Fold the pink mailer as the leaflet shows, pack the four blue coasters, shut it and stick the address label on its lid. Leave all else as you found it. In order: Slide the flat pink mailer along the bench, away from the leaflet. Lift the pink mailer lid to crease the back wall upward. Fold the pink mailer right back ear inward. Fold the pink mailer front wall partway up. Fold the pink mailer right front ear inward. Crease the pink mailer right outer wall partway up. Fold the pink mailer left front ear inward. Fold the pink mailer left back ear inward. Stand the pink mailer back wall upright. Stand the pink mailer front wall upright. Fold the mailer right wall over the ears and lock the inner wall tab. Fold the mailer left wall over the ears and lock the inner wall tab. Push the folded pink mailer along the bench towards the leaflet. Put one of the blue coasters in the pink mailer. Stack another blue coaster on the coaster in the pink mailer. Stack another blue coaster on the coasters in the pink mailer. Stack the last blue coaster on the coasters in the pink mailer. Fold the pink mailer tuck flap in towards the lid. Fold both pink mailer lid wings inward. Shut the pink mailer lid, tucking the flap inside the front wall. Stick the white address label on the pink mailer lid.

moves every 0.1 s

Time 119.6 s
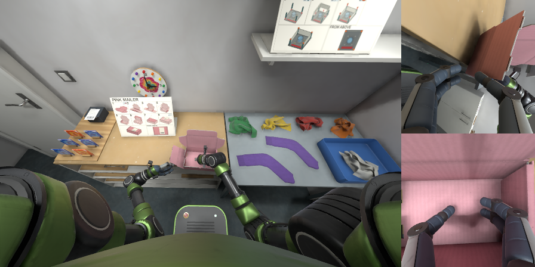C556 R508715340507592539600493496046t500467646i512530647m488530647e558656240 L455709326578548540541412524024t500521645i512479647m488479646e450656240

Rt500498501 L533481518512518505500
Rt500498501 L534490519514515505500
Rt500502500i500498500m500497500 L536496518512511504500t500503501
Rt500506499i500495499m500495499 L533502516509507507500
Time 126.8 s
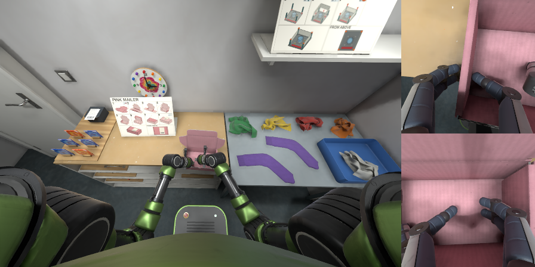C556 R509716340508592539600493497041t500472644i512529647m488531645e558656240 L475716335488592536599515496025t500516642i512476647m488472647e443655233

Rt500497501 L499502499498499497500t500532506m500503499
L499498500498500495500t500532505
L498495501499500494500t500528503
Rt500498501 L498495501499500495500t500520501
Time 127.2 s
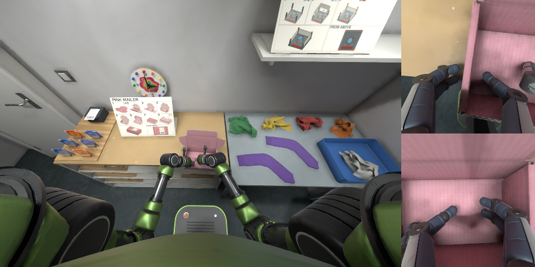C556 R509715340507592539600493497041t500471644i512529647m488530645e558656240 L475714335493593535599509496048t500541648i512476647m488476646e443655232

Rt500499501i500499500m500498501 Lt500507500
Lt500484499
Lt500477498
Lt500480498
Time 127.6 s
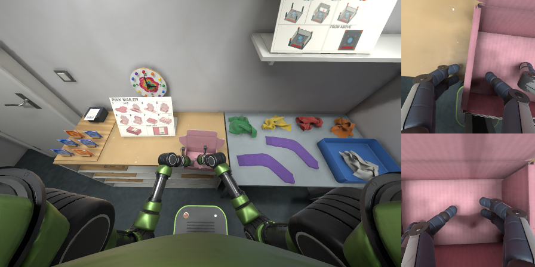C556 R508715340507592539600493497041t500471644i512529647m488530645e558656240 L474713335495594535600507496043t500537647i512476647m488476646e443655232

Lt500489498
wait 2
Rt500498501m500499501 L500501500t500499500
hold
Ri500501500
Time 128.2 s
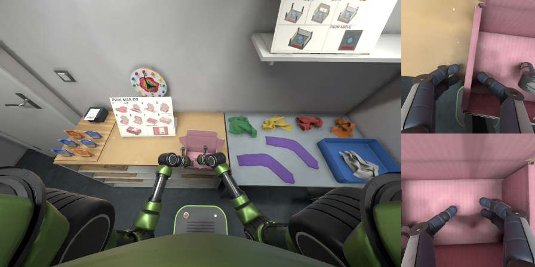C556 R508716340507592539600493497041t500471644i512529647m488530645e558656240 L474713335495594535600507496032t500525646i512476647m488476646e443655232

L500501500
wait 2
Rt500499501i500499500m500498501 L501490504500502502500t500497500i500502500m500501500
L501479507500505502500t500491497i500507498m500506498
L499465510500505500500t500497499i500503499m500502499
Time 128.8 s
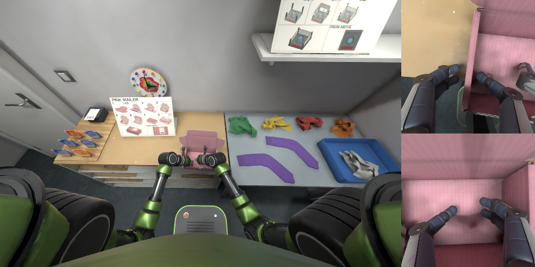C556 R508716340507592539600493497041t500471644i512529647m488530645e558656240 L474711336494594535599508494028t500522645i512478646m488477646e443655233

L496459511500504496500t500491497i500508498m500508498
L490467512499501494500t500501501i500500501m500499501
Rt500498501m500499501 L485482512499500493500t500495499i500504499m500503500
Ri500501500 L487500509499500494500t500505502i500496501m500497501
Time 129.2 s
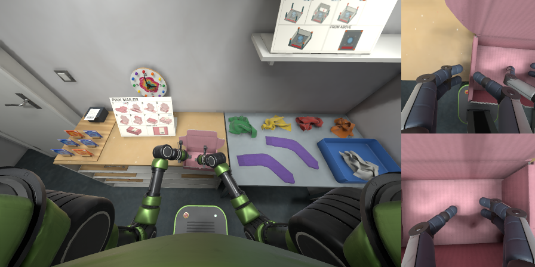C556 R508716340507592539600493497041t500471644i512528647m488530645e558656240 L472700339500594534600503491019t500518644i512482646m488481646e445656237

L492510506i500497501m500498501
L497515502m500498501
L499516500
L499516500
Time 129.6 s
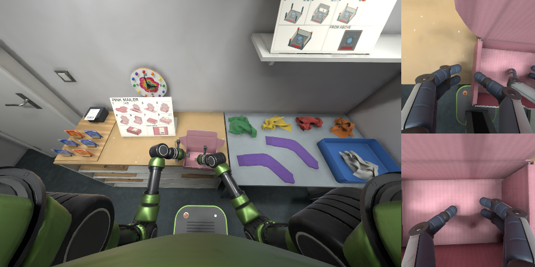C556 R508716340507592539600493497041t500471645i512529647m488530645e558656240 L470702341505594535600498490023t500519644i512479647m488479646e445656238

L499516500t500504502
Lt500505503
Lt500506504
Lt500507504
Lt500508504
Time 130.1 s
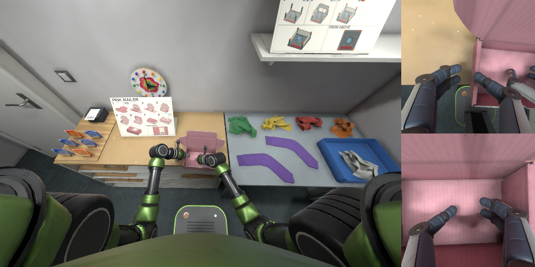C556 R508716341507592539600493497041t500471645i512529647m488530645e558656241 L470702341506593535599497490022t500519643i512479647m488479646e445656238

Lt500508504
Lt500509505
L499516500t500510505
L499519500
L499521500t500511505
hold
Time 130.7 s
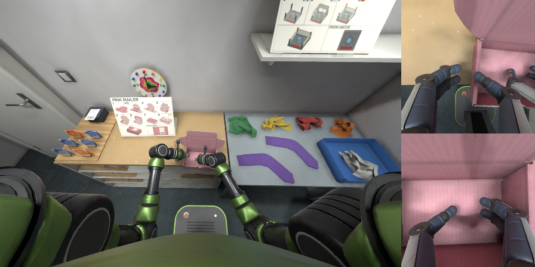C556 R508716341507592540600493497041t500471645i512529647m488530645e558656241 L470702342506593536599497490023t500519644i512479647m488479646e445656238

Lt500512505
Lt500513505
Lt500514505
hold
Lt500515505
Lt500516505
L499520501
L499513501t500516505
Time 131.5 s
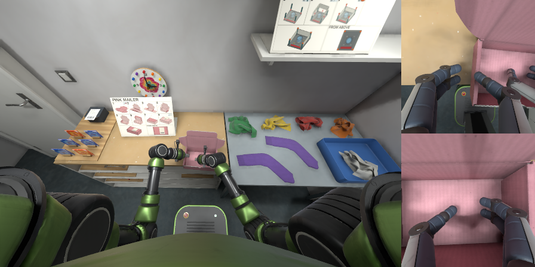C556 R508716341507591540600493497041t500471645i512529647m488530645e558656241 L470702342507593536599496490023t500520645i512479647m488479646e445656239

L499505501t500517505
L500497501
L501491501
L501489501t500501500
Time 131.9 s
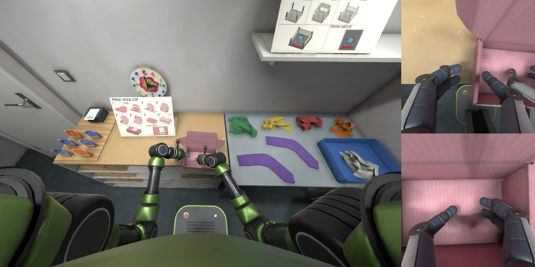C556 R508715339507592539600493497041t500471644i512529647m488530645e558656239 L470700340504594534600499491039t500535650i512479647m488479646e445656237

Lt500490497
L500497499t500488496
Lt500491497
hold
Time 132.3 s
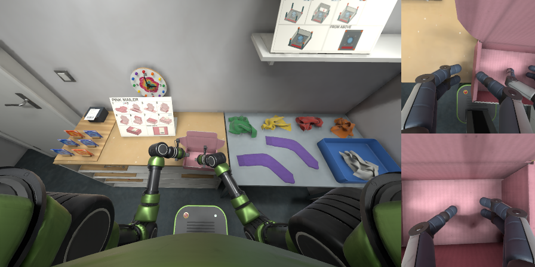C556 R508715340507592539600493497041t500471644i512529647m488530645e558656240 L470698340504594534600499491027t500523646i512479647m488479646e445656238

hold
R502498497498501500500t500504500i500494499m500493500 L500500496502504501500
R503483498498502500500t500512497i500488497m500487498 L499500492503509501500
R503462499499504500500t500520493i500482495m500481496 L499499488504513502500
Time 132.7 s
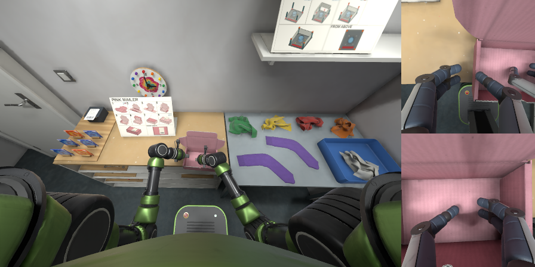C556 R509713339508593537600493496027t500478643i512522645m488522645e558656239 L469698339505593536599501485026t500522646i512479647m488479646e445656236

R505445500500505500500t500521493i500483495m500482496 L499498486505515502500
R520452489500504502500t500515495i500486497m500486497 L500499484505515502500
R537469477499502504500t500491505i500505503m500506503 L499499483505515502500
R548485469499499505500t500485508i500511505m500512505 L499499485505515502500
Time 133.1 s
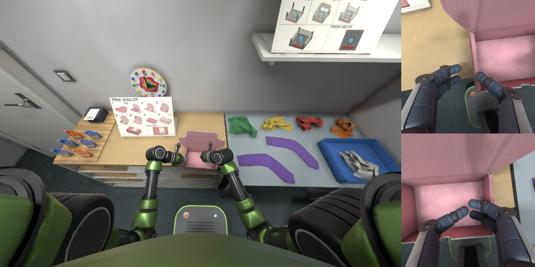C556 R516699335507593536600496492006t500488641i512512644m488512644e560656234 L469698334509591540595504468026t500522646i512479647m488479646e446655232

R547492469500494504500 L500499485505516502500
R533496476501492502500m500506502 L500500488504513501500
L500500492503508501500
Rt500499500
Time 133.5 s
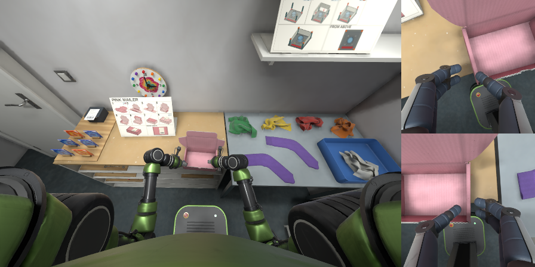C556 R526697328501593537600499499025t500478646i512520646m488521647e560654223 L469698331514589543590507456026t500522646i512479647m488479646e445655229

Ri500501500
hold
R500500500500501500500 L500500500
R499500500499502500500 L501500501499498500500
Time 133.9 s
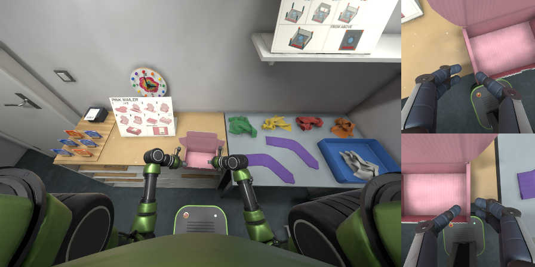C556 R526697328501593537600499499026t500478646i512521647m488521647e560654223 L469698331513589543589508456026t500522646i512479647m488479646e446655229

R500500498499501500500 L501500500500499500500
R502500493501493498500 L501499495501504501500
R505500488504485497500 L500499490503510501500
R505499485507480497500 L500498486505514502500
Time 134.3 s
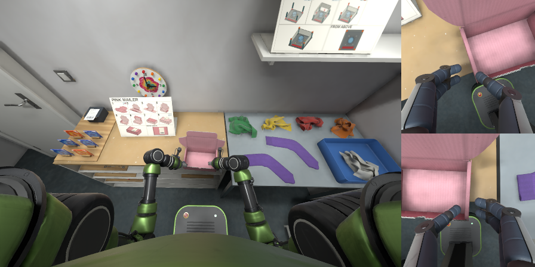C556 R527697326500592539600497508026t500478646i512521647m488521647e560654221 L469697329515589543587509451026t500522646i512479647m488479646e446655228

R505499484507478497500 L500499484505515502500
R504499484507477496500 L500499484505515502500
R503499485507477496500 L500502485505515502500
R503500485507477496500 L500506486505514501500
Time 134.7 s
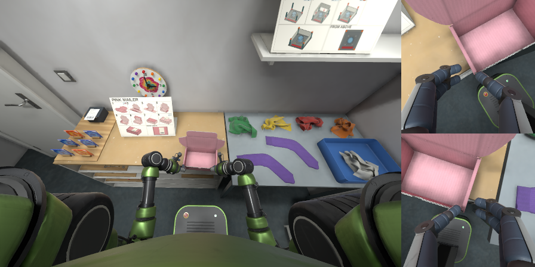C556 R528697322494589545595492530026t500478646i512521647m488521647e559652217 L469697325520587545578514439026t500522646i512479647m488479646e446654225

R503502486507478496500 L500513488504513501500
R503506486506478496500 L500521492503509501500
R502515488505481496500 L501527496502506501500
R501531492504487497500 L501529500
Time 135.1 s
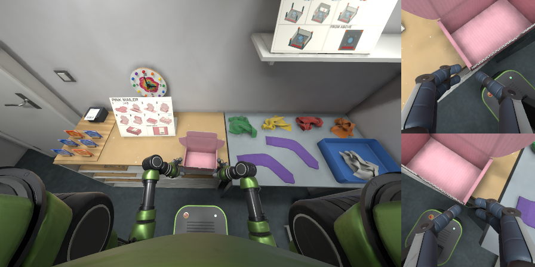C556 R529699317486586549584485551026t500478646i512521647m488521647e558651213 L470703322525585546570517431026t500522646i512479647m488479646e446653223

R500540499 L503526503
R498536507 L504520508
R496524512 L505513510
R496511512500501500500 L503506512500501500500
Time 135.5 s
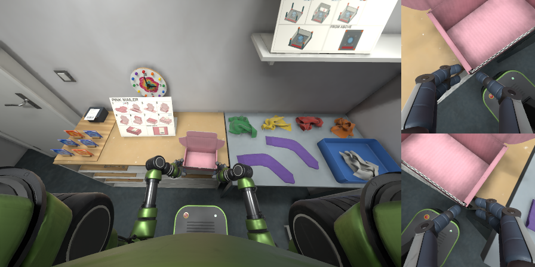C556 R528711319484585550581482556026t500478646i512521647m488521647e558652215 L471711325525585546569517430026t500522646i512479647m488479646e446654225

R497504509500503500500 L501502514500503500500
R498501509500505500500 L500500519500505500500
R498500512500507500500 L499500526500507500500
R497500515500509500500 L499500533500509500500
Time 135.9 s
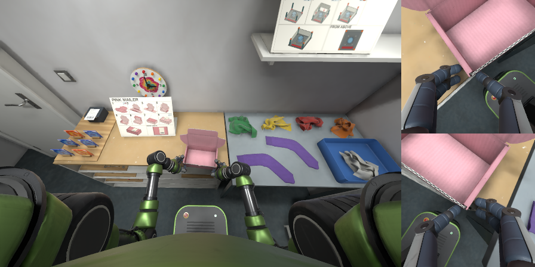C556 R527711323487585551584482551026t500478646i512521647m488521647e559653218 L471711332528585545565517426026t500522646i512479647m488479646e446655232

R496500517500510500500 L500500537500510500500
R495500519500510500500 L500499539500510500500
R495499519500510500500 L500499538500510500500
R495499517500509500500 L500499535500509500500
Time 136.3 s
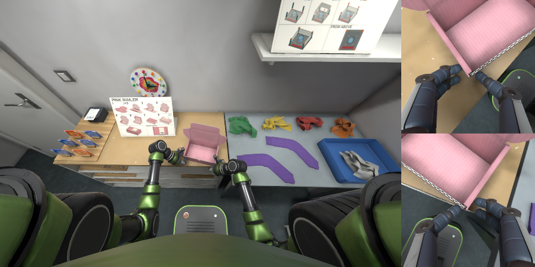C556 R526711328492585551589482542026t500478646i512521647m488521647e559654222 L471711342532585541557517420026t500522646i512479647m488479646e446656247

R496499514500508501500 L500499530500508500500
R497499510501506501500 L501499523500506500500
R499497504501504500500 L499496513500504500500
R500491495 L494489500
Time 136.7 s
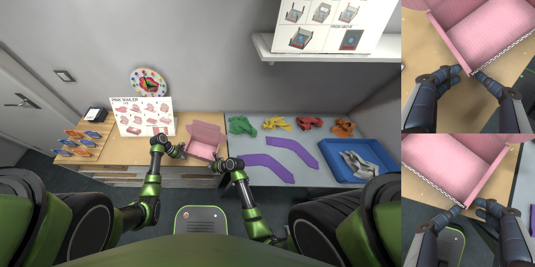C556 R525711332496585552592483535026t500478646i512521647m488521647e560654224 L471711351536585538550517415026t500522646i512479647m488479646e445655258

R501483486500501500500 L489481489501499501500
R501475479 L486473483504494503500
R501471476 L485469479506489505500
R501468477 L486468479508485506500
